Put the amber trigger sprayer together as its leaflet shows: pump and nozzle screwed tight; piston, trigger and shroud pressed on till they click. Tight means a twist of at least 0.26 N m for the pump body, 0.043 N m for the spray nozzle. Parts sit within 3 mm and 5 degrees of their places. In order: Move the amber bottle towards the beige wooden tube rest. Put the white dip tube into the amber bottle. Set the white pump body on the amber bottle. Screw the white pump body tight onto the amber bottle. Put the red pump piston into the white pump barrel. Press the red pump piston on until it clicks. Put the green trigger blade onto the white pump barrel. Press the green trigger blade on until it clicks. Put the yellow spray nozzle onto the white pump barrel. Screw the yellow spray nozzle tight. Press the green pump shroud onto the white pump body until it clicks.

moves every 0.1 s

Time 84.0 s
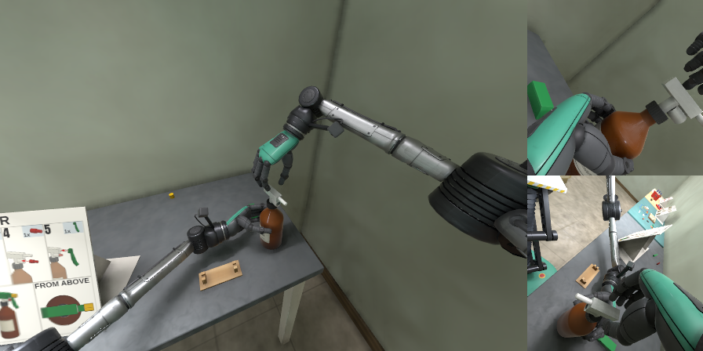C535 R508577347499600501413500450029t515525624i521569626m504569625r488569621l472571609e576541295 L506611347598500479479500402068t514496624i521414625m504413625r488414622l472416609e415599260

R499507498499481499500
R499517496498492497500
R499519496
R499510498499500498500 Lt502459493l500503500
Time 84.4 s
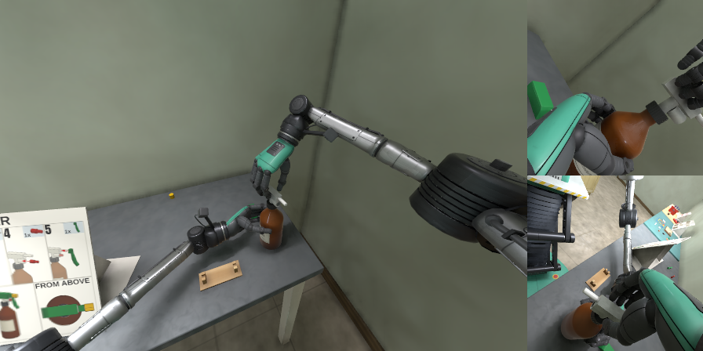C535 R508583346502600499420501440029t515525624i521569626m504569625r488569621l472571609e570542296 L506612347598500479479500402068t515496624i521414625m504413625r488414622l472416609e415599260

hold
Ri500499500r500501501l500499500
R500500500t500504500i500495500m500495500r500496501l500495500
Ri500494500
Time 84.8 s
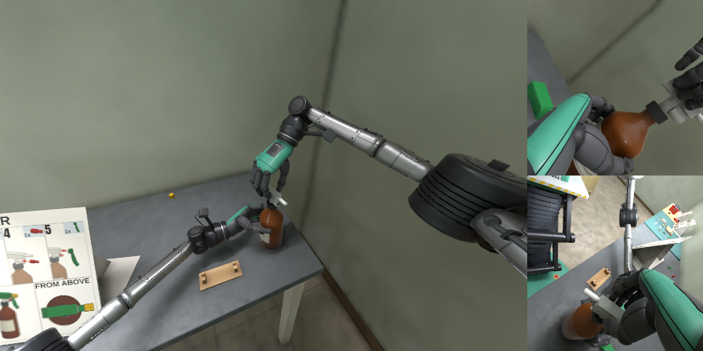C535 R508583346503600499420501440024t515527624i521566626m504566625r488567622l472568609e569542296 L506612347598500479479500402068t515496624i521414625m504413625r488414622l472417609e415599260

Rt500504500i500494500m500495500r500494500l500495500
Rt500503500i500494500m500495500r500494500l500494500
Rt500503500i500499499m500495500r500494500l500494500
Rt500503500i500500499m500495500r500494500l501494500
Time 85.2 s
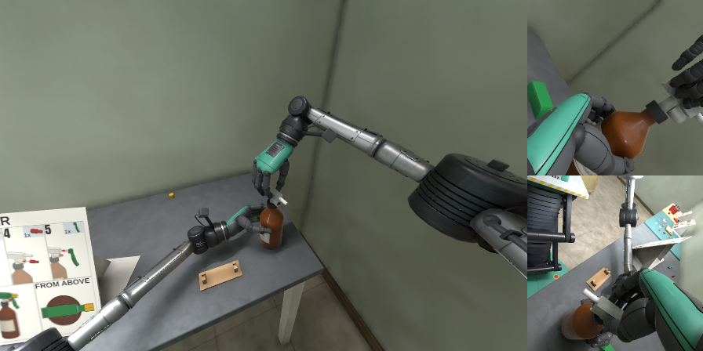C535 R508583346502600499420501440017t515530624i521562625m504561626r488560622l472561609e569542296 L506612347598500479479500402068t515496624i521414625m504413625r488414622l472417609e415599260

Rt501507498i500494498m500499499r500494500l501495500
Rt502521492i499486496m500495497r500496498
Rt504533485i499481493m500492495r500494497
Rt504535484i499480492m500491496r500494497
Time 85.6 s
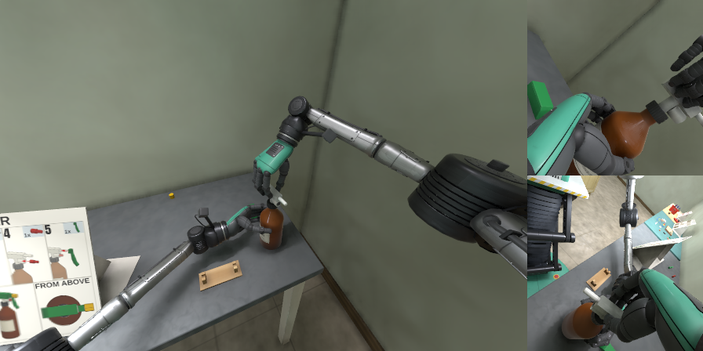C535 R508583346502600499420501440013t516532624i520560625m504560624r487558622l473557609e569542296 L506612347598500479479500402068t515496624i521414625m504413625r488414622l472417609e415599260

R500499500500509500500i499479492r501495498
R500499500500522500500e526500494
R500500501500536500500r501495498
R501500501501548500500t503533484i502478491m501491496
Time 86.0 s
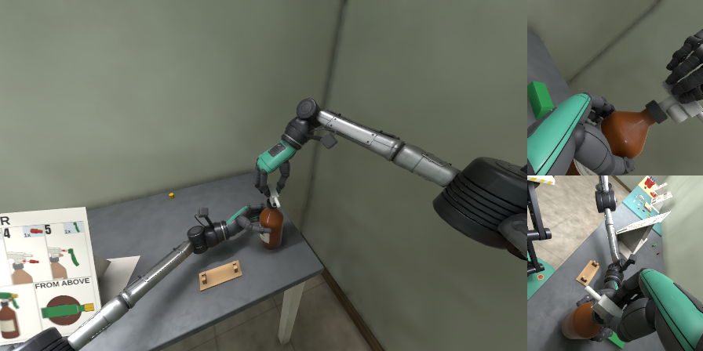C535 R507583346503600498404502472012t516533623i519561625m503559625r488557622l473557609e578543294 L506612347598500479479500402068t516496625i521414625m504413625r488414622l472417609e415599260

R501500501501554500500e548497480
R500500500501555501500
R500500500500553501500i495481492 Lr500506500l500503501
R499500500500552501500
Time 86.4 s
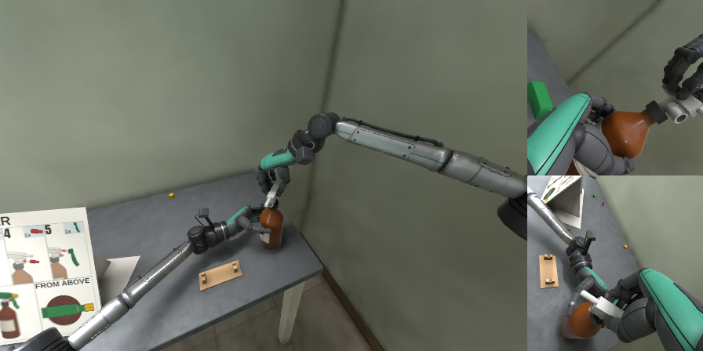C535 R507583347501600498411502546013t516531624i523559625m504559625r488559622l473557609e594540287 L506612347598500479479500402068t516496625i521414625m504413625r488414622l472417609e415599261

R500501500500551500500
R500501501501551500500e500492500
R501500501501553500500 Ll500501500
R500500501501556500500
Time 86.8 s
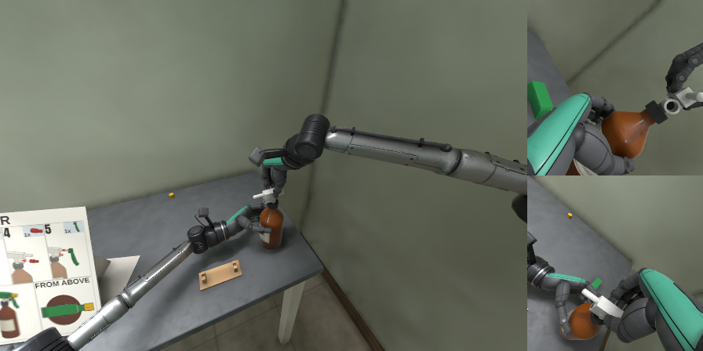C535 R508583347499600499465501594013t516531624i522559625m504559625r488559622l473557609e594535286 L506611347598500479479500402068t516496625i521414625m504413625r488414622l472417610e414599261

R500500501500557500500
R500500501500557500500e462493518
R501500501500557499500e454489518
R501500500500557499500i498480491
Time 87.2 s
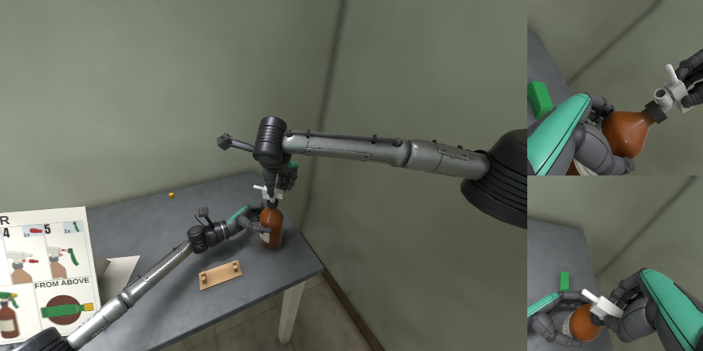C535 R508583347498600501543500590013t515531624i522559625m504559625r488559622l473557609e581532293 L506611347598500479479500402068t516496625i521414625m504413625r488414622l472417609e414599261

R500500499500555499500e451491512
R500500499499547499500e456484507
R501500499499537499500e464479503 Lt499459493l501502500
R501500499499521499500
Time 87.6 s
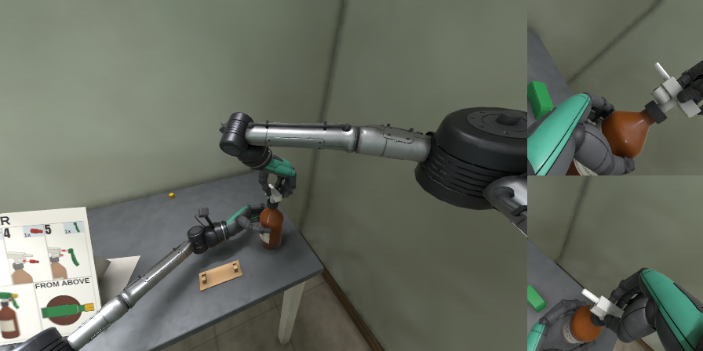C535 R508583347499600502587500550013t515532624i521559625m504559625r488558622l473557609e564527296 L506612347598500479479500402068t516496625i521414625m504414625r488414622l473417609e415599260

hold
hold
R500500500500500500500t502533486m501492497
R500500500t501516495i499490497m500496499r500497499
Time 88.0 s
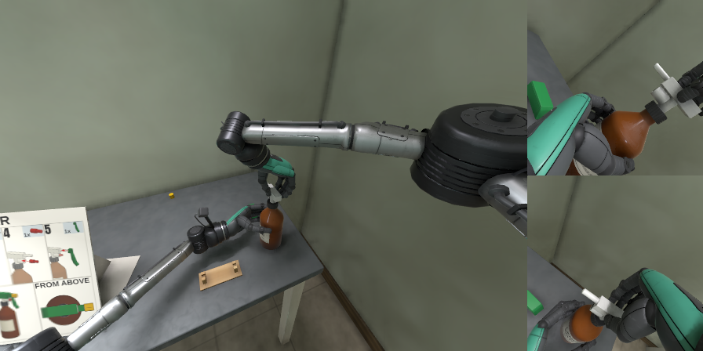C535 R508583347500600502588500548013t515531624i521560625m504559625r488558622l473557609e561526296 L506611347598500479479500402068t516496625i521414625m504414625r488414622l473417609e414599261

Rt500499500i500501500m499500500r500501500
Rm500501500l500501500
Rt500499500i500502500m500502500r500502500l500502500
Rt500499500i500502500m500502500r500502500l500503500
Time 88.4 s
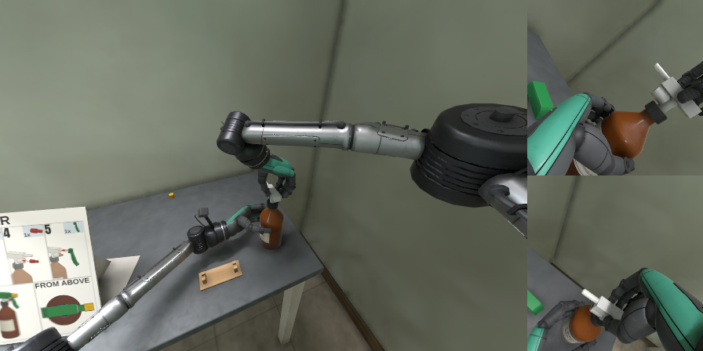C535 R508583347500600502588500548018t515529624i521562626m504561625r488560622l473558609e562526296 L506611347598500479479500402068t516496625i521414625m504414625r488414622l473417609e414599260

Rt500498500i500503500m500503500r500504500l500504500 Lt498459493l499503500
Rt500494500i500507500m500507500r500509500l499510500
Rt500496500l500511500
Rt500498500
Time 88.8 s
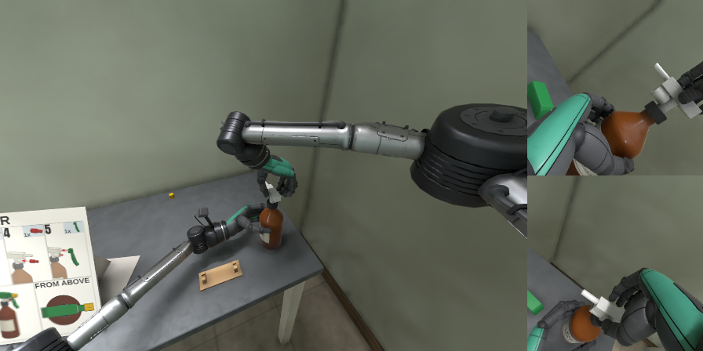C535 R508583347500600502588500548029t515524624i521568626m504568625r488569622l472569609e562526297 L506611347598500479479500402068t515496624i521414625m504414625r488414622l472417609e414599260

hold
R500492500e499491498
R500482500e499481496
R500480500500495500500e501480496
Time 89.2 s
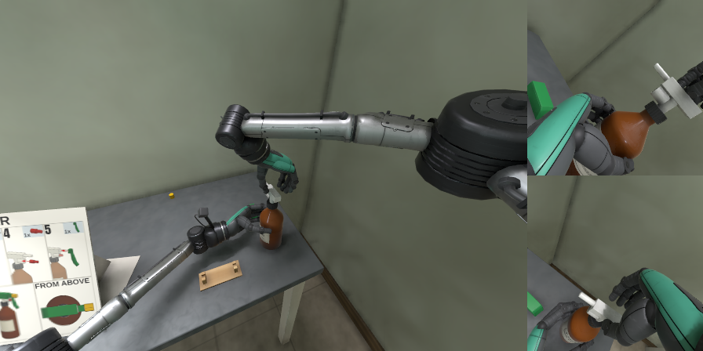C535 R508579347500600502588499548030t515524624i521569626m504568625r488570622l473571609e561523296 L506611347598500479479500402068t515496624i521414625m504414625r488414622l472417609e414599260

R500490500500487500500t500501500e510488496
R501497500500473500500e523491495
R501500500500457499500
R501499500501446499500
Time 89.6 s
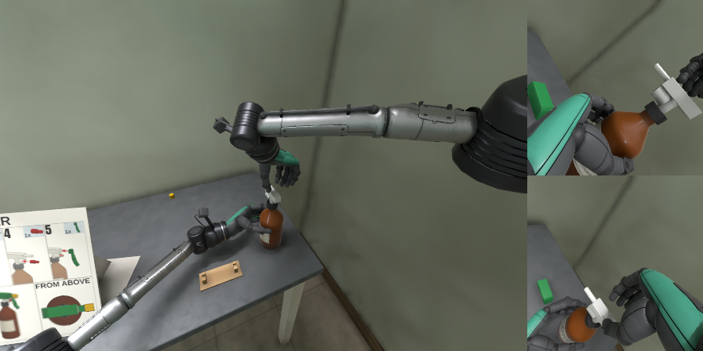C535 R508578348500600501557499582029t515525624i521569626m504568625r488570622l473571609e570519294 L506612347598500479479500402068t515496624i521414625m504414625r488414622l472417609e415599260

R501500500501443500500
R501500500501442500500
R500500500500442500500
R500500500501444500500
